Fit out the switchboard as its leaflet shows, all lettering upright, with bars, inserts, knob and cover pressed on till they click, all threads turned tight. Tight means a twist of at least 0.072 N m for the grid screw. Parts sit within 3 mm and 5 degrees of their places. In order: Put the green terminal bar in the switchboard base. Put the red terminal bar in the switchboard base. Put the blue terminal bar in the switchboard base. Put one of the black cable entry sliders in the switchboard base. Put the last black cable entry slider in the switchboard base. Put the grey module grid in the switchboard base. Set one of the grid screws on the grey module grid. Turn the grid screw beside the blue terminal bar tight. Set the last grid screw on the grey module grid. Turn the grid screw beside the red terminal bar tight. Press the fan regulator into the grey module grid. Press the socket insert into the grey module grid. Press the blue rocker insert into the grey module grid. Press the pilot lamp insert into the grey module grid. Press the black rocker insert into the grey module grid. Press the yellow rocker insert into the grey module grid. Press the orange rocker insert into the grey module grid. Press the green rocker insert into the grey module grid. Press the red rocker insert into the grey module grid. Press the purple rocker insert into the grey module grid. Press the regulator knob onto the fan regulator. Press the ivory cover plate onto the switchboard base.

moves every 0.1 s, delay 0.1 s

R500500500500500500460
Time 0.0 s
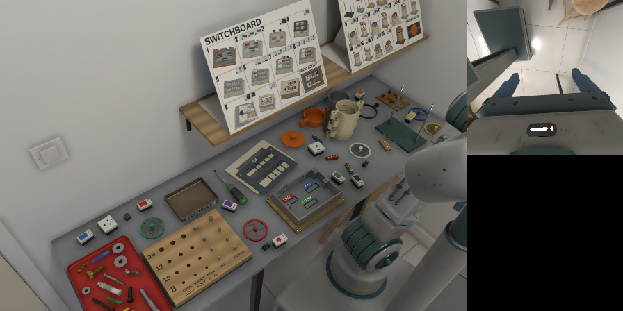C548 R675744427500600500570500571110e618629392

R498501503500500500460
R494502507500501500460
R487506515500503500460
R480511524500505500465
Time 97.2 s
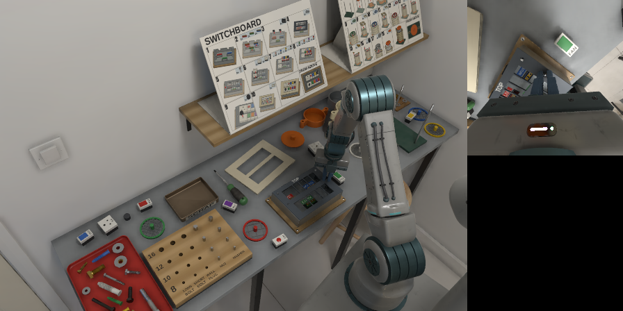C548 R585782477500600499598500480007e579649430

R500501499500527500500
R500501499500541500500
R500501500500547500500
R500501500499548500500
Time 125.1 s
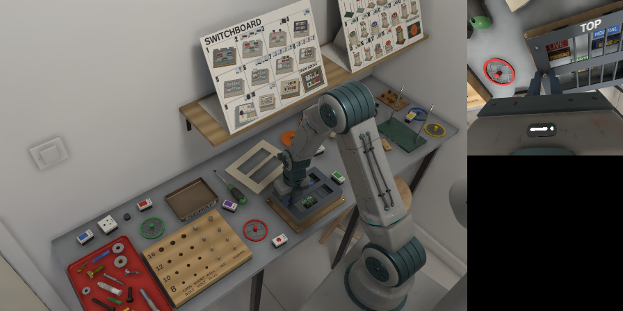C548 R548782450500600501590499543017e560643415

hold
hold
R500500500500502500500
R500500500500511500500
R500500500500523500500
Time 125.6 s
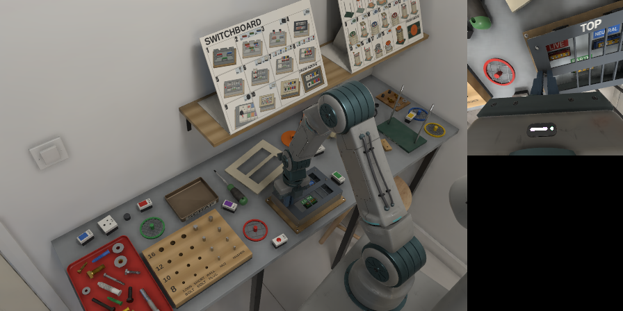C548 R548782450500600501590499543008e560643415

R500500500500538500500
R500500500500549500500
R500500500500555500500
R500500500500556500500
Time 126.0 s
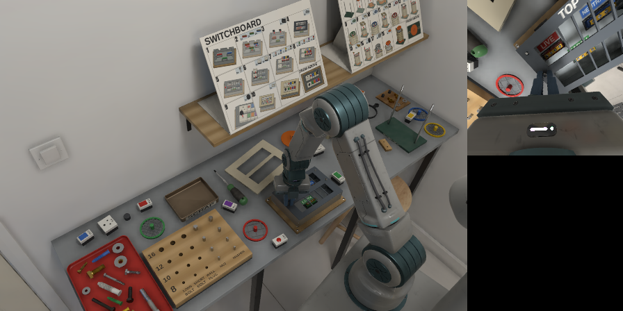C548 R548781450501600501600499497008e556643412

R500500500500556500500
R501500500500556500500
R501500500500556500500
R501500500500556500500
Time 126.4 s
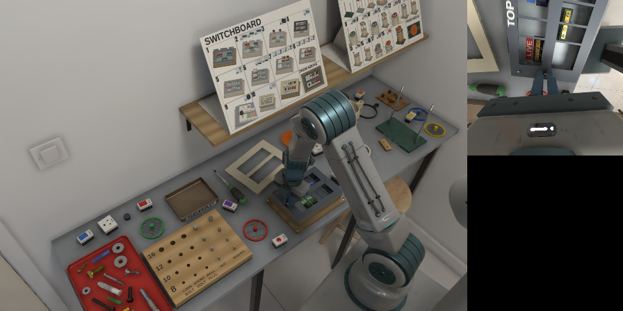C548 R548781450501600500568500427008e549645408

R501500500500556500500
R501500500500556500500
R501501500501556500500
R501501500501556499500
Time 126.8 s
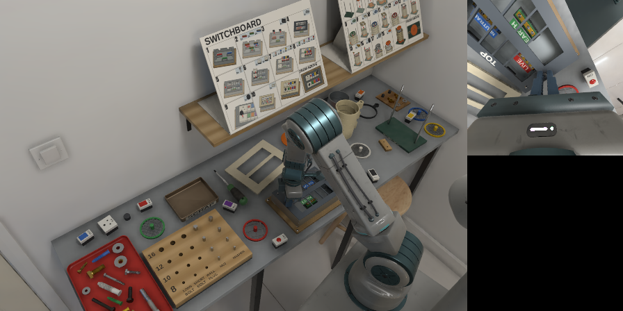C548 R548781450500600500496500400008e541648404

R501501500500556499500
R501501499500554500500
R501501499500545500500
R501501499500533500500
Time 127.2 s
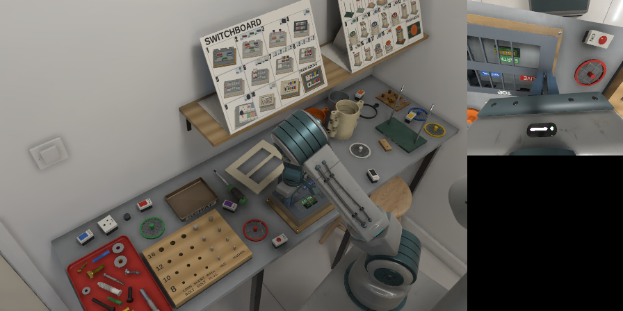C548 R548781450501600500434501425008e534652399

R501501499500518499500
hold
hold
hold
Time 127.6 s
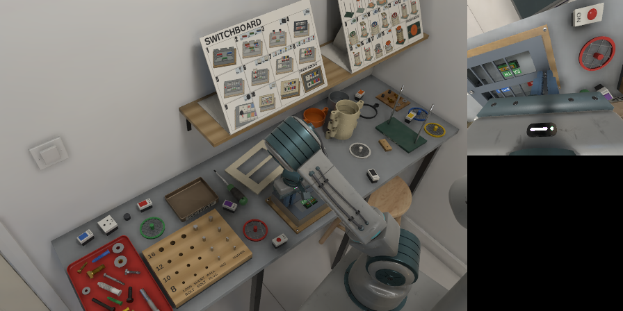C548 R548781450501600501410501457008e531654397

R501501500499488500510
R501501500499476500509
R500500500500460500500
R500499499500449500500
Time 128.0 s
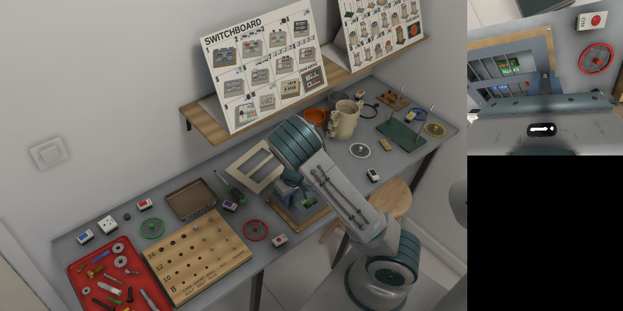C548 R548782450500600500417500444017e532653398

R500499500500443500500
R500500501500443500500
R500500501500443500500
R500499500500443500500
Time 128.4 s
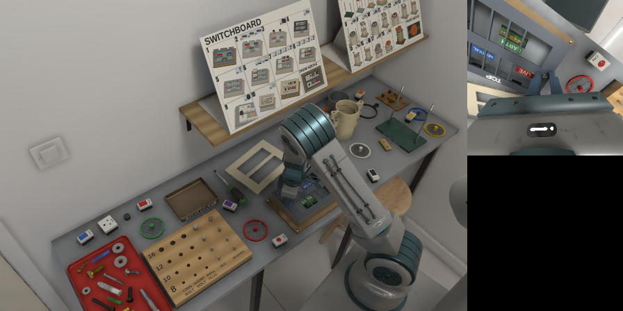C548 R548782450501600500477500403017e539649403

R500499500500443500500
R500500500500443500500
R500500500500443500500
R500500500500443500500
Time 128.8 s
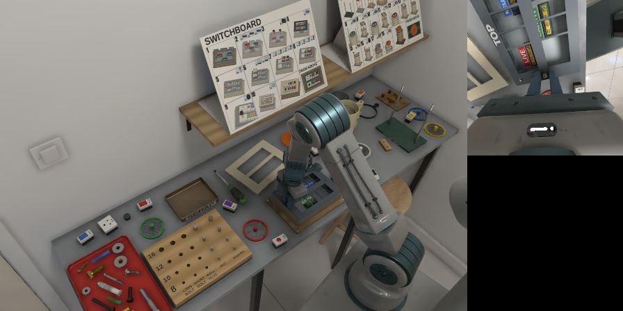C548 R548782450501600501553500415017e547645407

R500499500500443500500
R500499500500443499500
R500500500500443499500
R500500500500443500500
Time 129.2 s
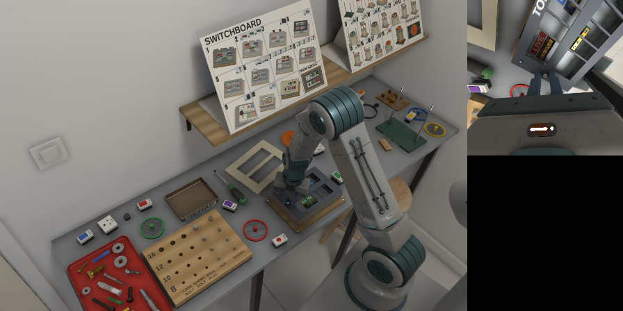C548 R548781450501600501598499479017e555643411

R500500500499443500500
R501499500499443500500
R500500500500443500500
R500500500500443500500
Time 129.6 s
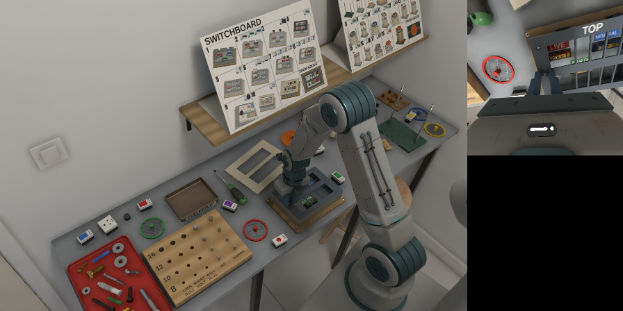C548 R548781450501600500583499556017e562643416

R500500500500443500500
R500500500500443500500
R500500500500443500500
R500500500500443500500
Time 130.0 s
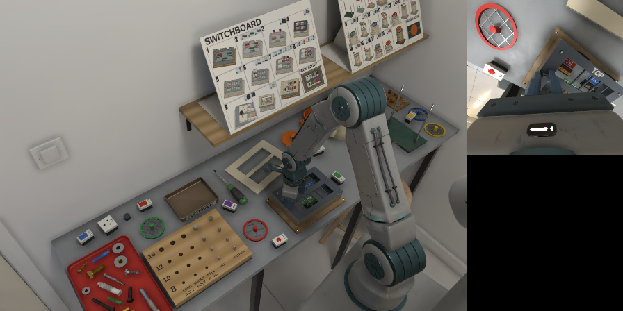C548 R548782450501600500517500599017e568643419

R500499500500443500500
R500499500500443499500e513502507
R500500500500443499500
R500500500500443500500
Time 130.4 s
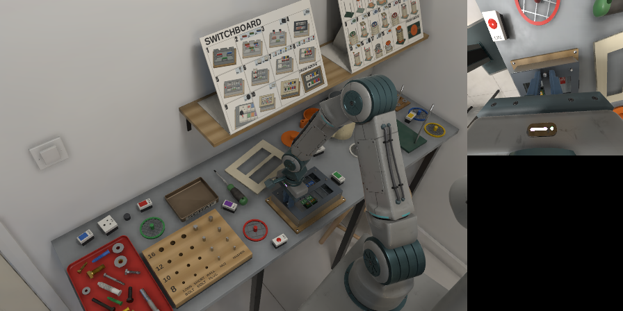C548 R548781450501600500441500581017e575643423

R501500500500444500500
R501500500500443500500
R499500500500443500500
R500500501500443500500
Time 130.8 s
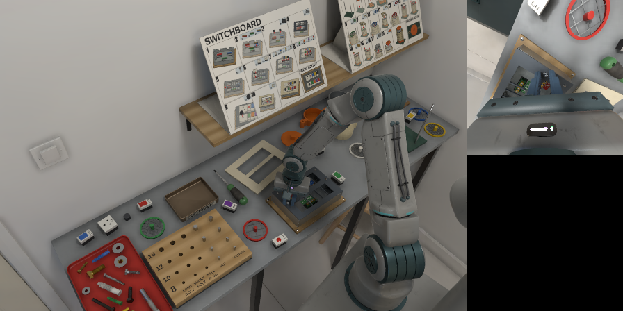C548 R548781450501600501401501514017e582645427

R501500500500443500500
R500500500500445500500
R500500500500454500500
R500500501500468500483
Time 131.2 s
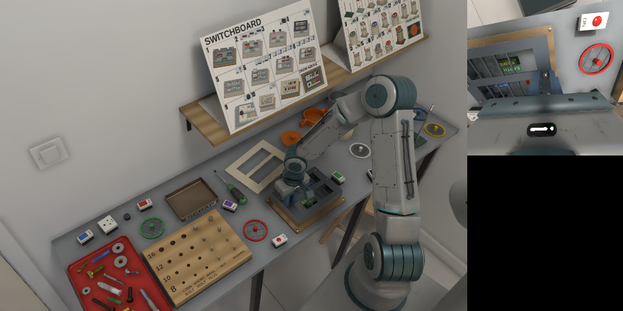C548 R548781450501600501420501439017e590648431

R500500500500493500500
R500500499500517500500
R501500501500538500500
R501500500500551500500
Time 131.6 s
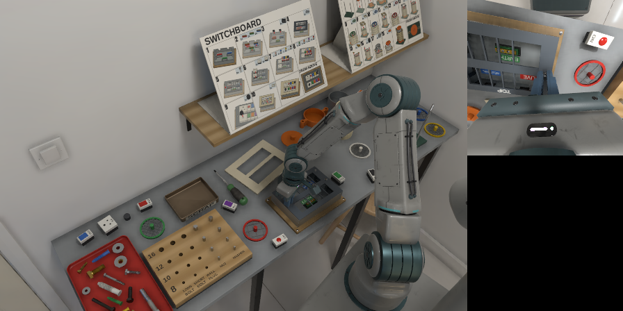C548 R547781450500600501432501427007e592649432

R501500500500557500500
R501500500500558500500
R500500500500558500500
R500500500500558500500
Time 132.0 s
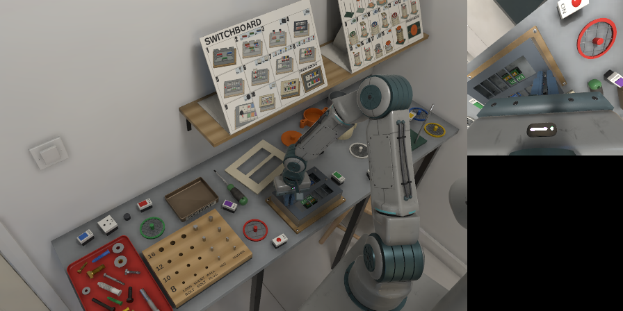C548 R548781450500600500400500492007e585646428

R500500500500558500500
R500500500500558500500
R500501500500557500500
R500501500500557500500
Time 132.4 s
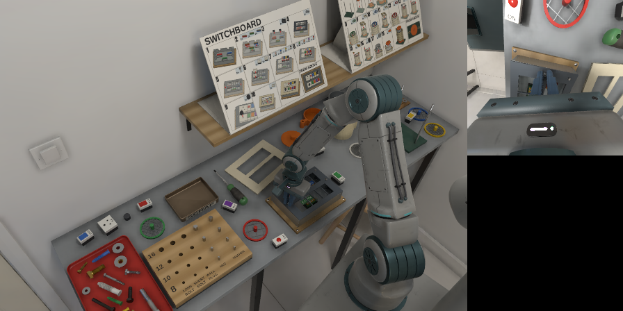C548 R548781450501600500426500567007e577644424

R500501500500557500500
R500501500500557500500
R500501500500557500500
R500501500500558500500
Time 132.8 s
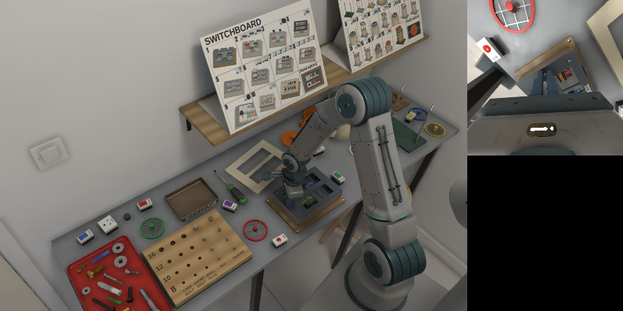C548 R548781450501600500496500600007e570643420

R500501500500558500500
R500501500500557500500
R500501500500557500500
R500501500500557500500
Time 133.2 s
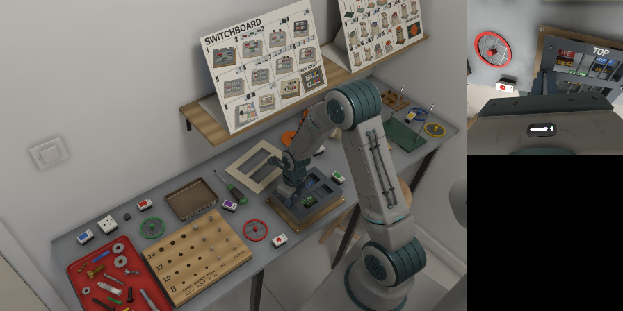C548 R548781450501600500570499572007e564643416

R500501500500557500500
R500501500500557500500
R500501500501558500500
R500501500501558500500
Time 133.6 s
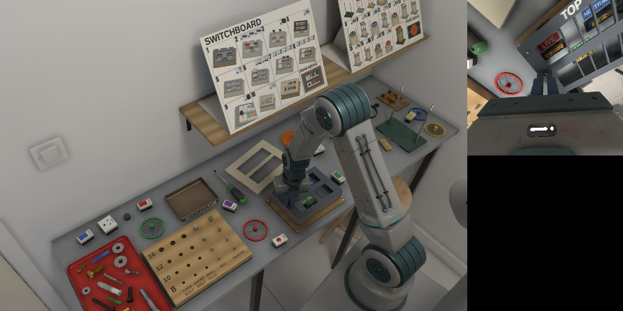C548 R548781450501600500600499500007e557643413

R500501500500557500500e478505488
R501501500500557500500
R501501500500557500500
R501501500500557500500
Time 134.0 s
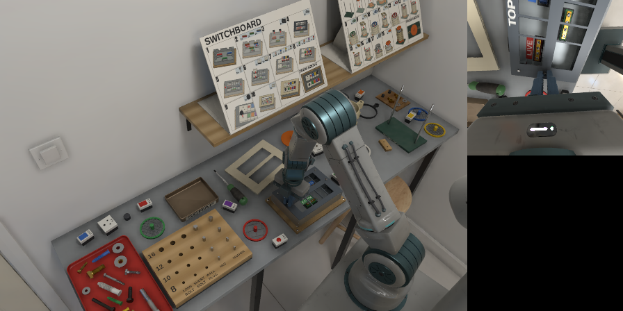C548 R548781450501600500569500428007e549645408

R501501500500557500500
R501501500500558500500
R501502500500558499500
R501502500500555499500
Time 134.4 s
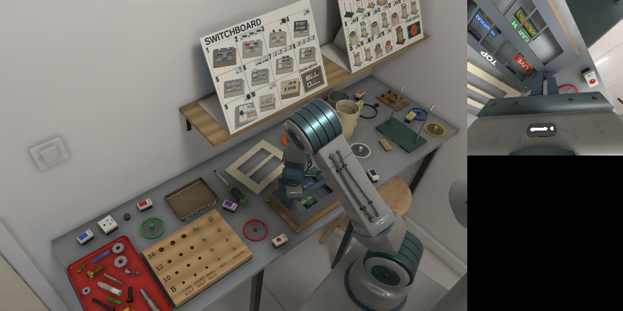C548 R547781450500600500496500400007e541648403

R501502500500546499500
R501502499500534500500
R501502499500519500500
hold
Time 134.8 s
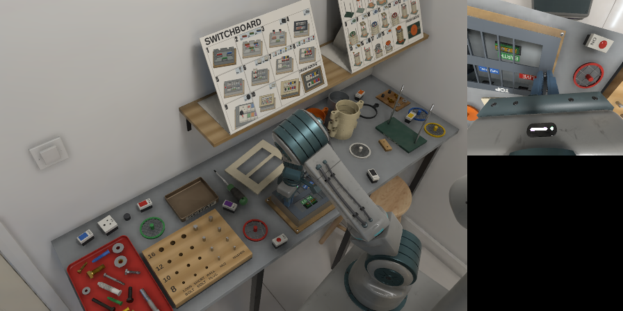C548 R547781450500600500436500423007e534651399

hold
hold
R500500500500500500500
hold
hold
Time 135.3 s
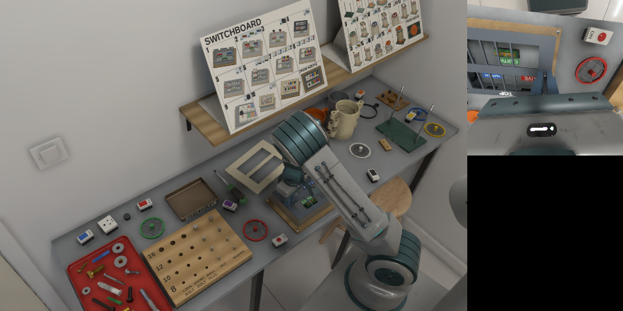C548 R547781450500600501430500428007e534651399

hold
R501501500500487499510
R501501499500474499509
R501501499500460500500
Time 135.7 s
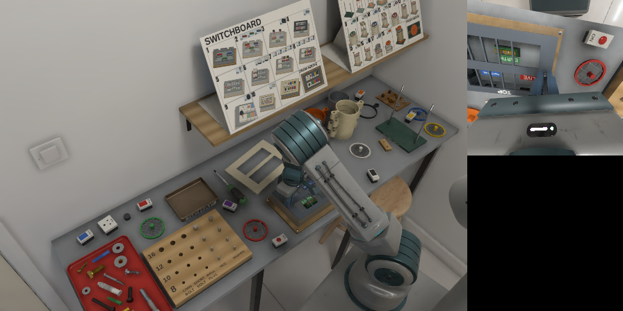C548 R548781450501600501439501421017e534651399

R500500500500450500500
R500500500500444500500
R500500500500442500500
R500500500500442500500
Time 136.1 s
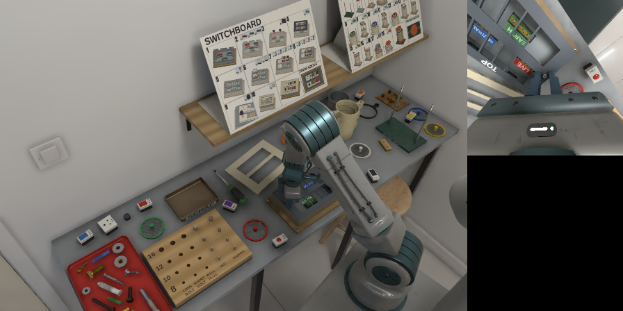C548 R548782450501600501503501400016e541648403

R500499501500442500500
R500499500500443500500
R500500500499443500500
R500500500500443499500
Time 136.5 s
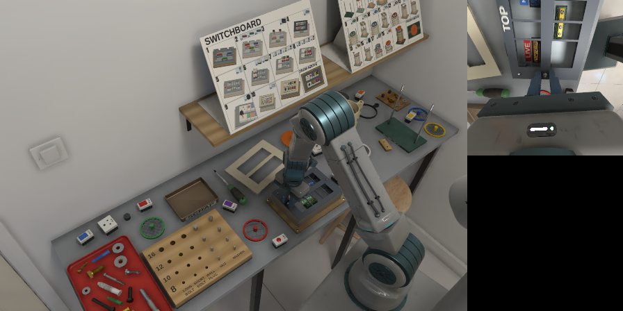C548 R548781450500600501575500433016e549645408

R500500501500443499500
R500499500500443500500
R501500500499443500500
R500500500499442500500
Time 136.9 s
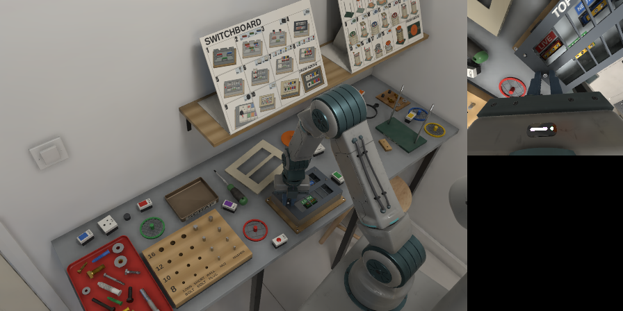C548 R548781450501600501600499507016e556643412

R500500500500442500500
R500499500500443500500
R500499500500443500500
R500500500500443500500
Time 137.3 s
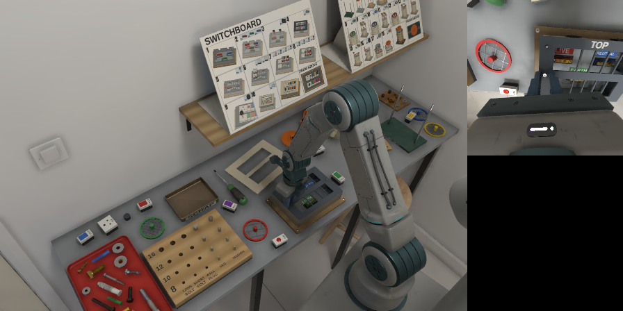C548 R548781450501600500564499577016e563643416

R500500500500443500500
R501500500500443500500
R500500500500443500500
R500500500500443500500
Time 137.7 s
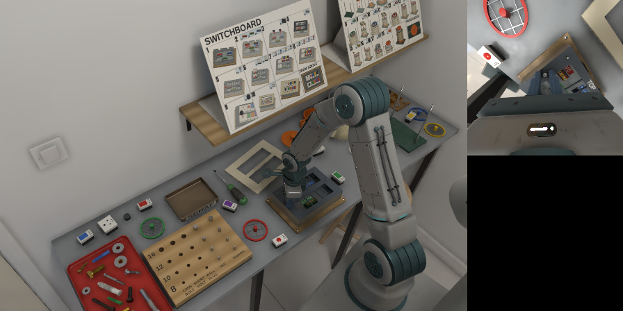C548 R548781450501600500488500599016e570643420

R500500500500443499500
R500500500500443499500
R500500500500443500500
R500500500500443500500
